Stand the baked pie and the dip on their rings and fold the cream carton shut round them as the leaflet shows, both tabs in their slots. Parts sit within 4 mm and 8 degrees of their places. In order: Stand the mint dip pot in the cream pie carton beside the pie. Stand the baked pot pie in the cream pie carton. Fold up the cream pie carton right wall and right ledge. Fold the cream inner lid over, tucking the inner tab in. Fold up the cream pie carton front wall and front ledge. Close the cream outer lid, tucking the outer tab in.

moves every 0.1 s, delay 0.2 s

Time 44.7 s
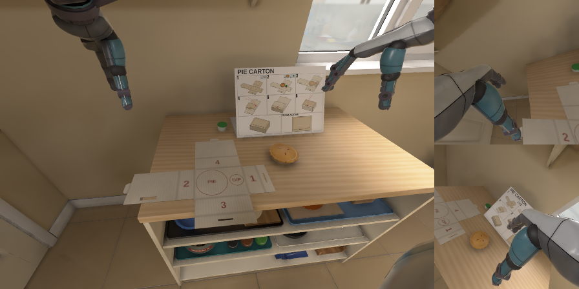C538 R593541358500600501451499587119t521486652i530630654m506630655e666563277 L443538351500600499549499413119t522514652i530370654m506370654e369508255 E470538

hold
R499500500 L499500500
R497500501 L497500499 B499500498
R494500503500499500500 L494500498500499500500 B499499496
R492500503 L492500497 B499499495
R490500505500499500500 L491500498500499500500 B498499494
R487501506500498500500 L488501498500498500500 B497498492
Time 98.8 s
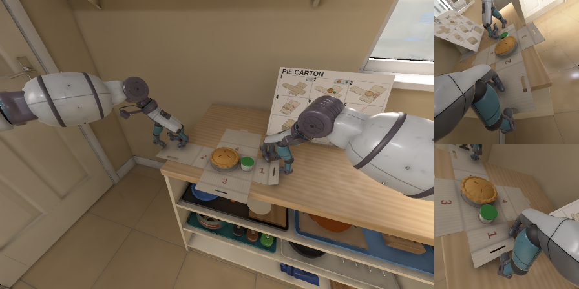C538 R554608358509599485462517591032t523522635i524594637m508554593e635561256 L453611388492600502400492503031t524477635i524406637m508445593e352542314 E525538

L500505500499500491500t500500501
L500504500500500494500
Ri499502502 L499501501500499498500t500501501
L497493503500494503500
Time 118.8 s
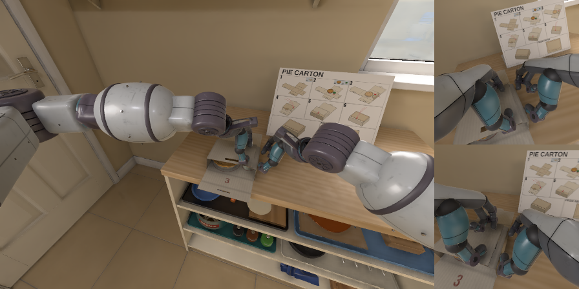C538 R541600357454587518534499594032t524522636i524594637m508555593e639577242 L528597359533594491469502405032t524478636i524406637m508445593e385548340 E525538

L500505500
L500505501
hold
hold
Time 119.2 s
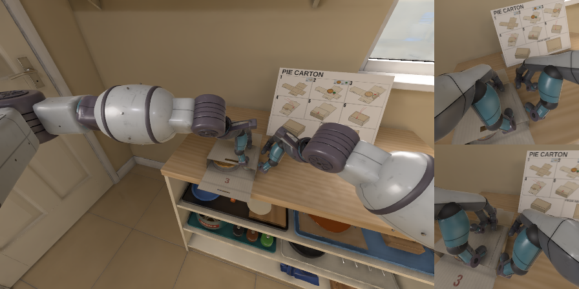C538 R541600357454587518534499594032t524523635i524594638m508555593e639577242 L528599359533594490468502405031t524477635i524406637m508445593e385549340 E525538

Rt501500501
hold
Rt501499501
Lt498501500
L499501501
R502499499 L498497501
R506495498 L496491502501501500500
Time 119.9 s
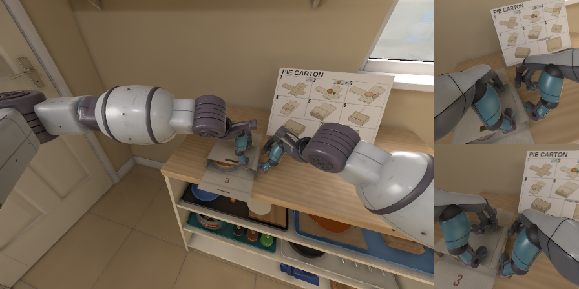C538 R541600357453587518534499594032t524522635i524594638m508555593e639577242 L528599359533594490468501405032t524478635i524406637m508445593e385549340 E525538

R508485495501499499500e508488495 L494482508501503501500e494487497
R505478492501496498500t499500500 L493477516501507503500t501499500
R491479489502492494500 L497482529503513505500
R473486487503487491500 L503492541504520507500
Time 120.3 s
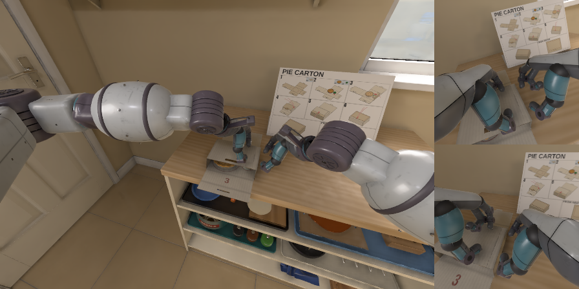C538 R543595356454587518533498594032t524522636i524594638m508555593e641572240 L526594362532594490466502406032t523478635i524406637m508445593e383544339 E525538

R457494484503483488500 L508501548504524509500
R450499483504481486500e486488530 L512504551505526509500e525492514
R446501481505479486500e482487533 L513504551506526509500
R446502480504479486500e480490534 L513504550506526509500
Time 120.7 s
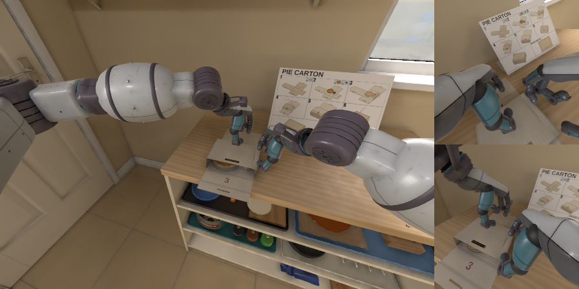C538 R530590349464592514512490599032t523522636i524594638m508555593e637568250 L528591379517598488439501421031t524477635i524406637m508445593e390541342 E525538

R448505480504480486500e476491535 L513507548506526509500
R451510482504481487500e476492533 L512513547506525509500
R457520483503483489500e477500527 L511522543505522508500
R465527486503487491500e479507521 L510529536504519507500
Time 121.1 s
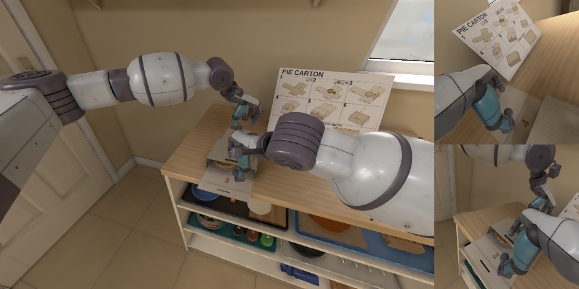C538 R508593341481598512480484597032t523522636i524594638m508555593e628564265 L533594400500600493413497451031t524477635i524406637m508445593e407540349 E525538

R476526491502491494500e485509513 L507527525504514505500
R486519494501494497500e491508506 L504520515503509503500
R493509497e497505502 L501510507502504502500
hold
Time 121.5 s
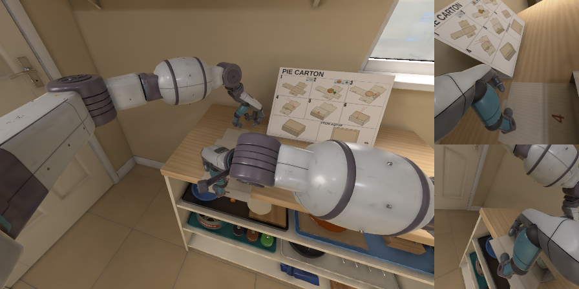C539 R495603337492599513461485591032t523522636i524594638m508555593e620566271 L536605414490600498404490474031t524477635i524406637m508445593e420545352 E525538

hold
hold
R499508501496500498500 L498507501
R499516503493500497500 L496512502
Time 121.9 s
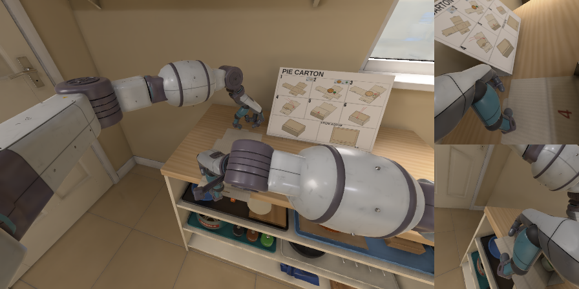C538 R494604336492599513460485590032t523522636i524594637m508555593e620567272 L536606415489599500404490476031t524477635i524406637m508445593e421545353 E525538

R499516503 L496513502500499500500
R500512502 L498509501
R500507500 L501506499
R500504500 L501503499
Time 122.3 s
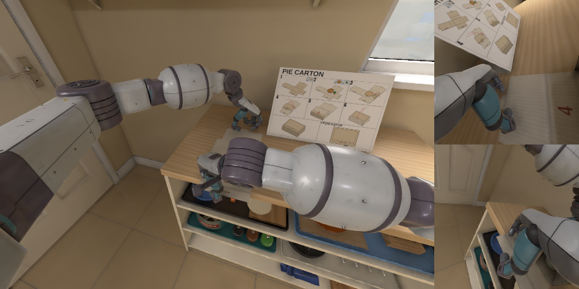C539 R494610337494600507460492591032t523522636i524594638m508555593e618568273 L535611416489599500404490475031t524477635i524406637m508445593e420547352 E525538

hold
hold
hold
hold
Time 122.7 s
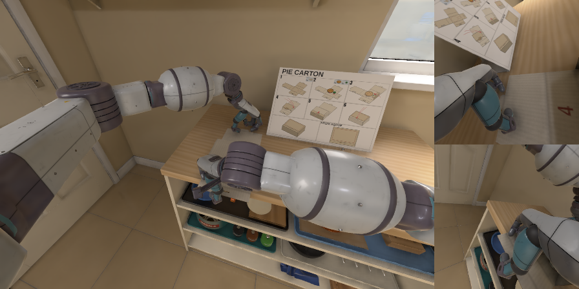C538 R494611337494600507460491591032t523522636i524594637m508555593e618569273 L535612416489599500404490475031t524477635i524406637m508445593e420548352 E525538

L500502500
L500503500
hold
Li500499501
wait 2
R500501500501500500500 L499502498
R501500500502500501500 L499500497
R501500502502500501500 L500501498
R501499504 Li500499501
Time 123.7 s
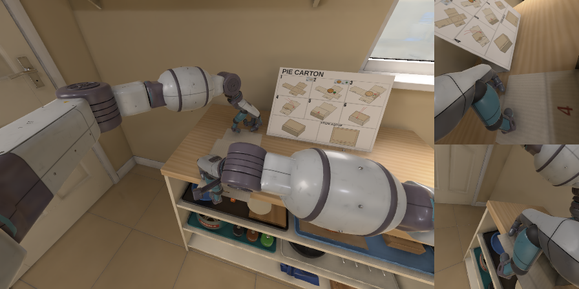C538 R494611337493599509460489591032t523522636i524594637m508555593e619570272 L535612415490599500404490475031t524477635i524406637m508445593e419548352 E525538

R501499504499500500500
R501499503498499499500 L500502499
R501498503t500501500e500491503
R500498503498498499500 L500502500
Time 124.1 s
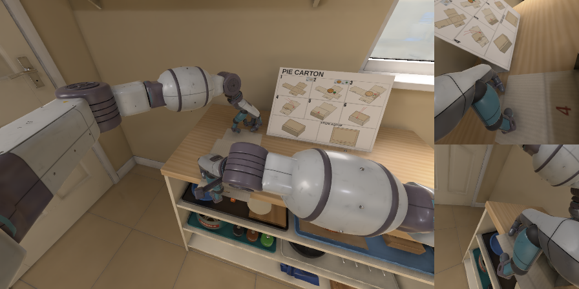C538 R495610338493599508460490591033t524522636i524594637m508555593e619569272 L535612415490599500404490475031t524477635i524406638m508445593e419548352 E525538

R500497503493497497500
R499494504489497495500
R499487504492498496500
R501482505497498498500
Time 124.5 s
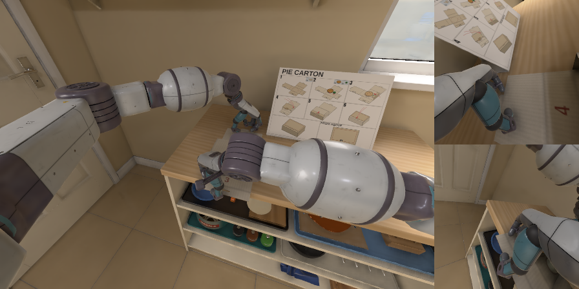C538 R495609339497600499456500590032t524522636i524594637m508555593e617563276 L535612415490599500404490475031t524477635i524406638m508445593e419548352 E525538

R503478507501497500500
R504476510502497501500
R505476514503499502500t499501499e504487499 Li499499500
R506478518503500502500t498501499e504488499
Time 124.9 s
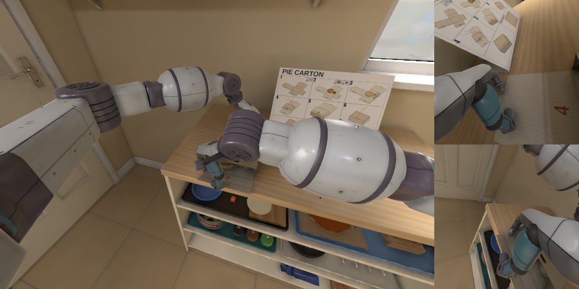C538 R496600342499600498453501588032t525522636i524594637m508555593e616558278 L535612415490599500404490475031t524477635i524406638m508445593e419548352 E525538

R508481521503500502500e503491499
R507486520502500502500e502494499
R505492515
R502499506t498500500
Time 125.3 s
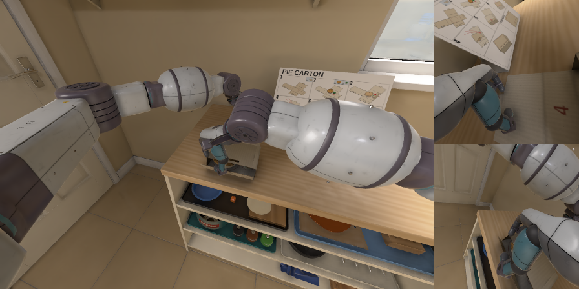C538 R498592350496600502453496588032t524523635i524594637m508555593e618553278 L535612415490599500404490475032t524477635i524405637m508445593e419548352 E525538

R497508492498500499500 Li500500501
R494516482496500497500
R492523478495501497500
R493528480495501497500
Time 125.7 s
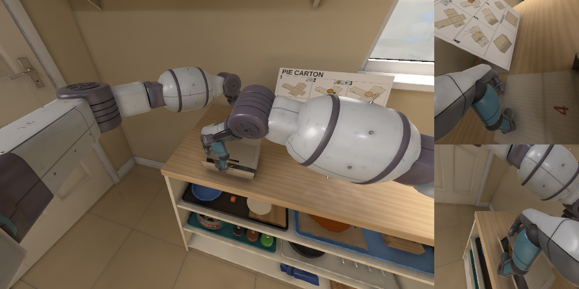C538 R497594347497600499453500588031t524523635i524594637m508555593e617554279 L535612415490599500404490475032t524477635i524406638m508445593e419548352 E525538

R495530485493502496500e493509505
R497528491493502496500t498500501e490505507
R498523495498500499500e498508500
R499517497503498502500
